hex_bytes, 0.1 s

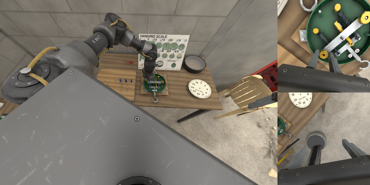R 458 316 74, 0 100 0, 83 0 -56, 110. L 74 674 458, 0 100 0, 50 0 -87, 29. Base. Head 34 63. Camera 723, 0 89 45, 100 0 0

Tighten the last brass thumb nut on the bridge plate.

8008008008008008000007FB7FD800800800800BBE800800800800800
